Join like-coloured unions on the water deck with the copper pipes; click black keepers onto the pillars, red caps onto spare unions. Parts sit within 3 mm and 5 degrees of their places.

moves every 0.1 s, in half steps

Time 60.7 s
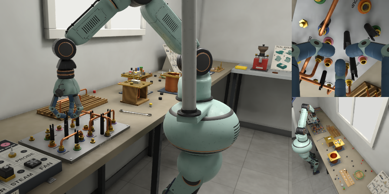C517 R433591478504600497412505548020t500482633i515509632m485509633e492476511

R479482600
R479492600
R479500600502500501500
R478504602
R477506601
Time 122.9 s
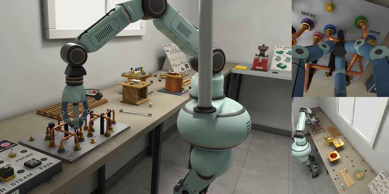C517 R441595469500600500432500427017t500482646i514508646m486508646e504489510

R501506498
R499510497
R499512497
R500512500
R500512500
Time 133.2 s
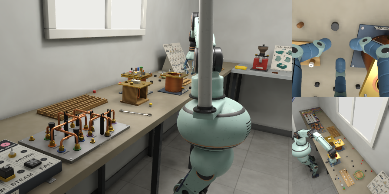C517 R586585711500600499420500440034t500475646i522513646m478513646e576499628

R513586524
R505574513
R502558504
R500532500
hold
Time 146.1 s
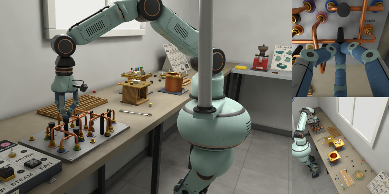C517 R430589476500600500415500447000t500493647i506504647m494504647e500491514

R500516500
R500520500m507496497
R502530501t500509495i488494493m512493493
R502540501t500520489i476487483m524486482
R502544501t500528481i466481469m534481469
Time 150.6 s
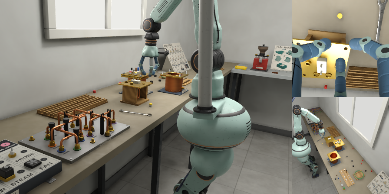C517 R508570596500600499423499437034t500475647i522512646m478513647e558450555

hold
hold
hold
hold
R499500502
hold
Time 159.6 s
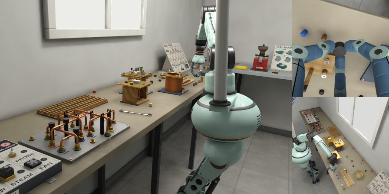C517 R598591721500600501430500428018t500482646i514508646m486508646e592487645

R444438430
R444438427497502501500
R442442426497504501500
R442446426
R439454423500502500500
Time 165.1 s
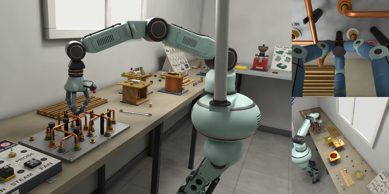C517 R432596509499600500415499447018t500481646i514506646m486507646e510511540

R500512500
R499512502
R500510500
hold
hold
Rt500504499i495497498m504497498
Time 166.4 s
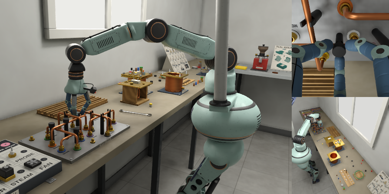C517 R432599509499600500415499447023t500478646i516508646m483508646e510512540

R503468502501500498500
R503476502t500499501i502502501m499502501
hold
Rt500499500
Ri500501500
Rt500506500i495498500m505497500
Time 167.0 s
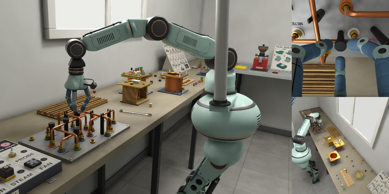C517 R432594509500600500415500447027t500478646i519510647m481511647e511510540

Rt500505500
Rt500505500m505497500
Rt500505500i495497500m505497500
Rt500505500i495497500m505497500
Rt500505500m505497500
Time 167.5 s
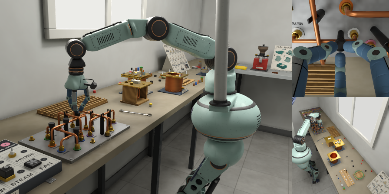C517 R432594509500600500415500447010t500487647i512507647m489506647e511510540

Rt500505500i495497500m506497500
Rt500505500i495497500m506497500
Rt500505500i495497500m506497499
Rt500505500i495497499m504498499
Rt500505498i493497497m507496496
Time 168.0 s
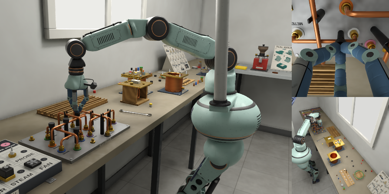C517 R432594509500600500415500447000t500492648i507504648m494504648e511510540

R500506500i493496496
R500512500t500505497
R500518500
R500528500m507496497
R500536500t500514492i482490488m519489488
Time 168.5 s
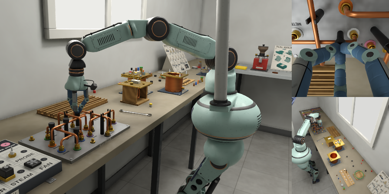C517 R432595509499600500415499447000t500492647i507503647m494503647e510511540

R500544500t500524484i471484476m530483475
R502546501t500529480i466481468m535480467
R503542499t500528481
R503528499t500527481
R501514498
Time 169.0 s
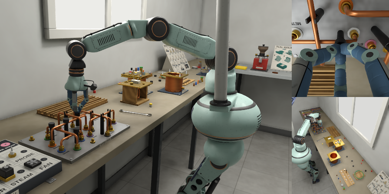C517 R432596510498600500415499447000t500494646i505503646m495503646e510511540

R501500498
R503488499m533480468
R501486498i467481469
hold
R500500500
hold
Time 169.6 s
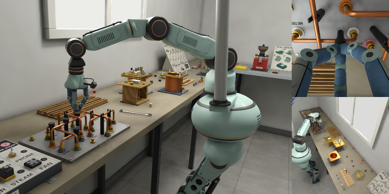C517 R432594509500600500415500447000t500494646i506503646m496503646e511510540

R502498501t500526482i467482470m533481469
R504490508t500516488i477487481m523486480
R507482522t500496497i499499495m501499495
R516480547t500483500i515509500m484509500
R528482573t500481501i517510501m482511501
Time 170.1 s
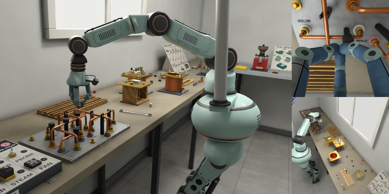C517 R434591515500600500415500447003t500489644i508503644m493504644e512504544

R533480589m485510503
R538480597t500494501
R538480599
R537478601i500501500m499500500
R537478601t500501500
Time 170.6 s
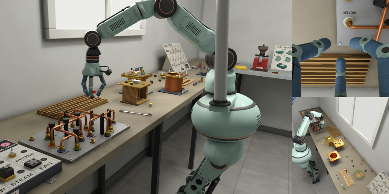C517 R444585541499600500415499447036t500474646i523512646m478513647e520485558

R537480601
R535480600
R537480598
R537480598
R537480598
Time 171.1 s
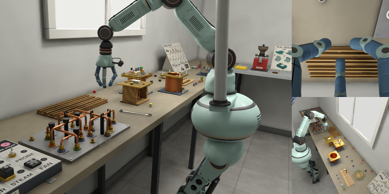C517 R454580569499600500415499447035t500475646i522513646m478513647e530474572

R537480598
R537480601
R535480600
R535480600
R537482601499502497500
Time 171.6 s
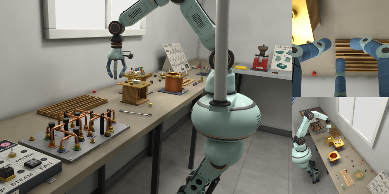C517 R464574596499600500415500447035t500475646i522513646m478513647e538468583

R537482598
R537484598500500500500
R537482601
R537482601
R535484600
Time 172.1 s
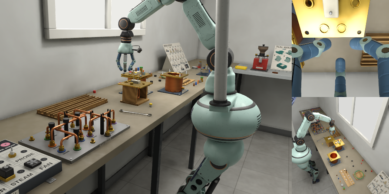C517 R475569624499600499415499447035t500475646i522513646m478513647e545466592

R535486600
R537488598
R537490601
R537492601
R537492601
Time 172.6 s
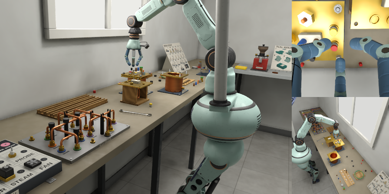C517 R485566652500600499415499447035t500475646i522513646m478513647e548468603

R537494601
R537498601
R537500601
R537504601
R537512601
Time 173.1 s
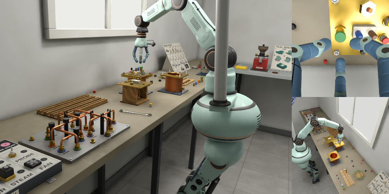C517 R495565680500600499415499447035t500475646i522513646m478513647e549475617

R534530594
R532548588
R527562580
R526574574
R524582568
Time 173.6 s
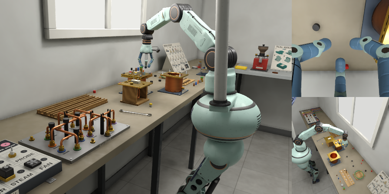C517 R504579703500600499415500447035t500475646i522513646m478513647e549491634

R524584563
R522582559
R520576555
R514562539
R510546524
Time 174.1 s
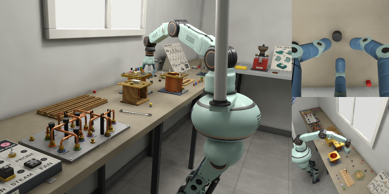C517 R510600719500600499415500447035t500475646i522513646m478513647e549512646

R503522509
hold
hold
hold
hold
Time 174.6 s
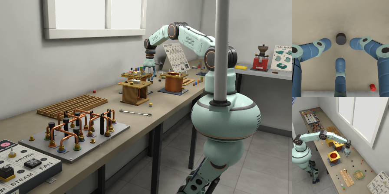C517 R510603720500600500415500447035t500475646i522513646m478513647e549514647

R500516500
R498532499
R498538499
R498532499
R500526500
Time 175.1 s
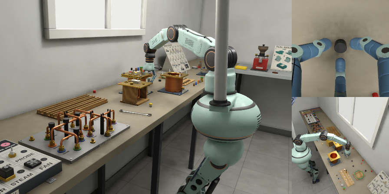C517 R510611720500600500415500447035t500475646i522513646m478513647e548518648

R500520500
R500510500
hold
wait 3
Rt500510500i491495500m505497500
hold
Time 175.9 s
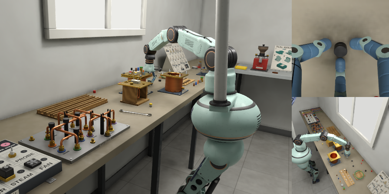C517 R510613720500600500415500447035t500475646i522513646m478513647e548519648

Rt500505500i496498500m505497500
Rt500503500i496498500m505497500
Rt500501500i499499500m501499500
Rt500504498i494497497m505497497
Rt500506497i492495495m508496495
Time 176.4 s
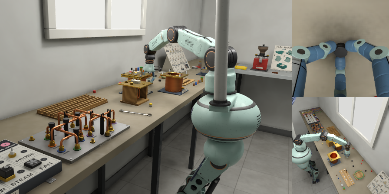C517 R510612720500600500415500447018t500484646i514508646m484509647e548519648

Ri492496496
R500498500i493496497m507496497
R500492500
R499478497
R497458491
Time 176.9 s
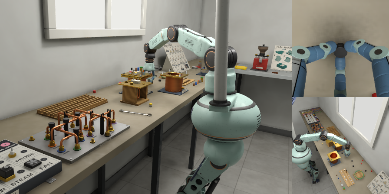C517 R510610719500600500415500447017t500485646i514508646m484509646e548518648

R492438477500498500500
R487424459498496499500
R485416448498496499500
R484410445500496500500
R481410443500496500500
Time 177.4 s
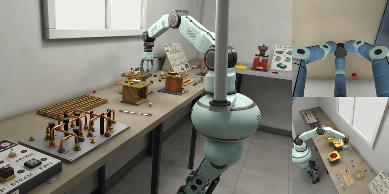C517 R507590708500600500417500445017t500485646i514508646m484509646e548498638

R480412440498496499500
R479420435498494499500
R480426428498494499500
R475438420498494499500
R472456410498494499500
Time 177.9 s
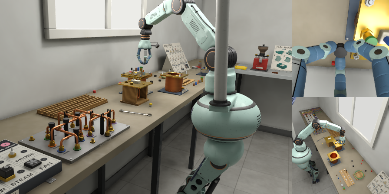C517 R500567687500600500420500440017t500485646i514508646m484509646e550479623

R469474403499494502500
R467486400499492502500
R468494398498492499500
R468500398498492499500
R468504398500492500500
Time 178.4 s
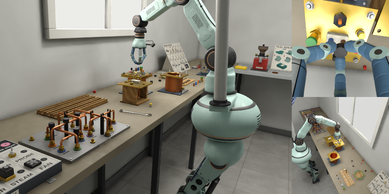C517 R491565659500600500424500435017t500485646i514508646m484509646e550468607

R470506399498494499500
R470510399497494501500
R468512398499492502500
R468512398500492500500
R468514398498492499500
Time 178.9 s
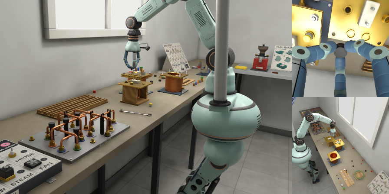C517 R483568631500600501429501430017t500485646i514508646m484509646e549464595

R468516398497492501500
R469514401499492502500
R470516399500494500500
R468516398500494500500
R469518401497492501500
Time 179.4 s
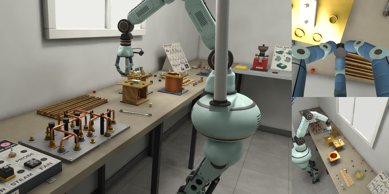C517 R474572602500600501434501425017t500485646i514508646m484509646e545464585

R469518401497492501500
R469518401499492502500i493498497m506496497
R469518401499492502500
R470518399498492499500
R470520399498494499500
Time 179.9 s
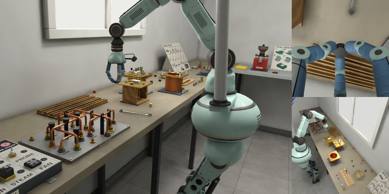C517 R465577575501600500440501420017t500485646i513509646m484509646e538467575

R467520400499494502500
R469520401499492502500
R470520399499492502500
R468520398499492502500i494496497m507497497
R469520401498492499500
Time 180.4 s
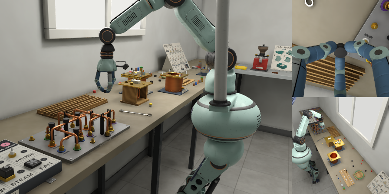C517 R457583547500600500446500416017t500485646i514508646m484509646e530474563

R469520401498492499500
R469520401499494502500
R469520401499494502500
R471518405499492502500
R476516415499494502500
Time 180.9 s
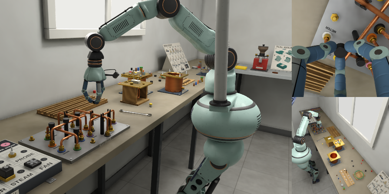C517 R448588520500600500451501413017t500485646i514508646m484509646e521486549

R482518439499496502500
R489522466
R495518487
R498510496
hold
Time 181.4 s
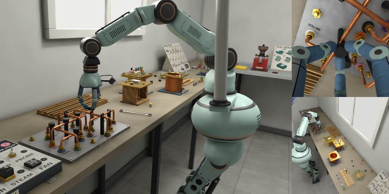C517 R446592513500600500452500412017t500485646i514508646m484509646e518493544

hold
hold
R504502501
R507504500
R506508499
R503512499
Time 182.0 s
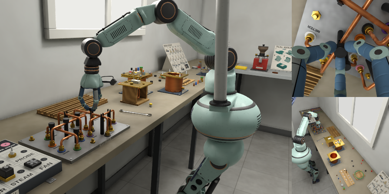C517 R447594513500600500452500412017t500485646i514508646m484509646e519492544

R500512500
R499510502
R500506500
R500502500
hold
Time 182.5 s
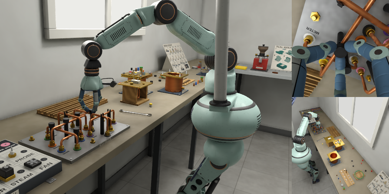C517 R447595513500600500452500412017t500485646i514508646m484509646e518493544

hold
Rt500503499i497498499m503499499
Rt500499500i499500500m501500500
Rt500498500i502501500m498501500
Rt500496500i503502500m497502500
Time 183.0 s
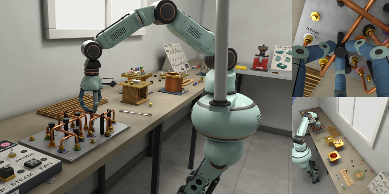C517 R447595513500600500452500412021t500483646i515509647m483510647e518493544

hold
Rt500497500i502501500m499501500
Rt500498500i502501500
Rt500498500
R500492500
R498476499
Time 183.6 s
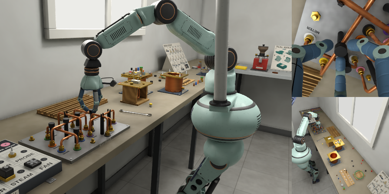C517 R447595513500600500452500412027t500479646i518511646m481511647e518493544

R497472501i501500500
R500484500
R500498500
hold
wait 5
R503500499t500504500i496498500m504497500
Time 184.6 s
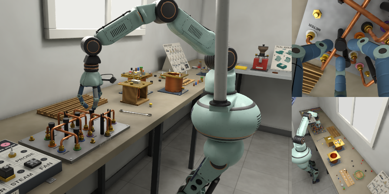C517 R447591513500600500452500412028t500478646i519511647m481511647e519492544

hold
R500500500t500504500i496498500m504497500
Rt500504500i496498500m505498500
Rt500504500i496498500m505498500
Rt500504501i496497500m505498500
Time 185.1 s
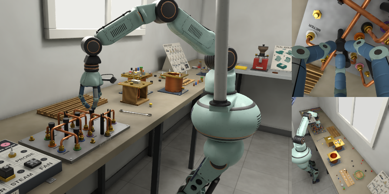C517 R447591513500600500452500412016t500484646i514508647m486508647e519491544

Rt500504501i495497500m505497500
Rt500504500i495497500m504497500
Rt500506500i495497500m505497500
Rt500506500i495497500m505497500
Rt500505500i495497500
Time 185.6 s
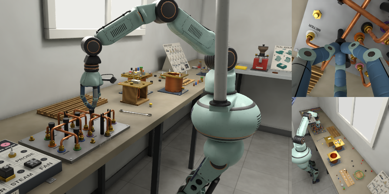C517 R447591513500600500452500412001t500492647i508504647m493504647e519491544

Rt500504498i494497497m506497497
R500502500t500506497i493496496m507496496
R500510500i493496496
R500516500
R500520500
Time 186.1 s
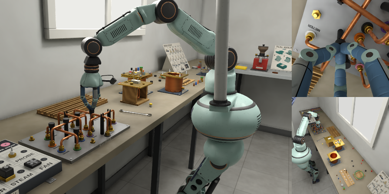C517 R447592513499600500452499412000t500493647i506503647m494503647e519492544

R502530501t500515492i482490488m518489488
R502540501t500524484i471483475m529483475
R502542501t500529479i466480467m535480467
R500542500t500528480i466481468m534480468
R500534500i467481469
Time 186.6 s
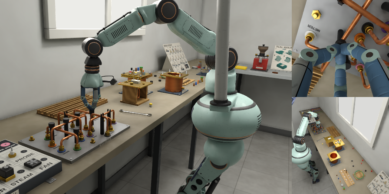C517 R447593513499600499452499412000t500494646i505503646m495503646e519492544

R500520500
R500504500
R500490500
R500484500
hold
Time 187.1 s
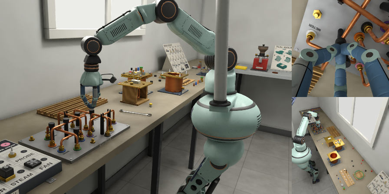C517 R447591513500600500452500412000t500494646i505503646m495503646e519491544

hold
hold
R503490507t500527481m533481469
R506480519t500517488i477487480m523486480
R514478546t500496497i499499495m501499495
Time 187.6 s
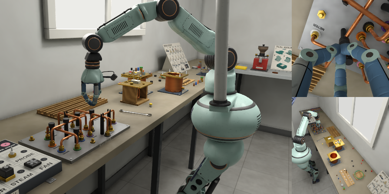C517 R448588516500600500452500412000t500494646i506503646m495503646e520489545

R522480571t500483500i515508500m484509500
R526478586t500481501i517510501m482510501
R528476593
R531476597m492504501
R531476597t500499500
